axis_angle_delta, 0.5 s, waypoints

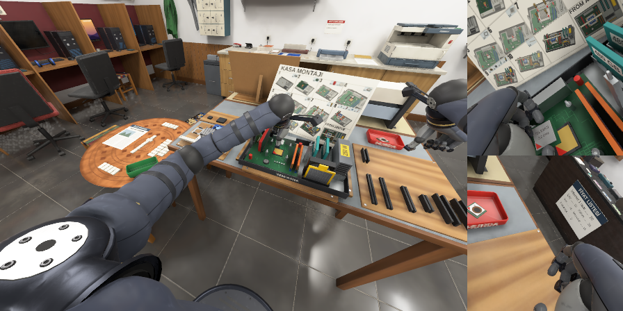R 747 -343 921, 0 1 -100, 56 -83 0, 25, tips 17 19 106, 16 75 108, 6 44 74, -10 40 66, -21 39 60. L 657 86 870, 0 1 -100, -100 -2 0, 20, tips 16 -22 107, 17 -70 108, 7 -44 64, -10 -42 57, -22 -41 53. Base. Camera 125 36 1262, 66 32 -68, 44 -90 0

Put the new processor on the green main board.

right position: 0.0 0.0 0.0; rotation: 0.12 -0.09 0.99 0.1; gripper: 2.6; thumb: 0.0 0.0 0.0; index: 0.0 0.1 0.0; middle: 0.0 0.0 0.0; ring: 0.0 0.0 -0.1; little: 0.0 0.0 0.0
left position: 0.2 -0.4 -4.0; rotation: -0.58 -0.43 -0.69 0.5; gripper: 0.5; thumb: 0.1 -0.2 -0.1; index: 0.1 0.6 -0.2; middle: 0.0 0.0 0.0; ring: 0.0 0.0 0.0; little: 0.0 0.0 0.1
base: 0.0 0.0 0.0
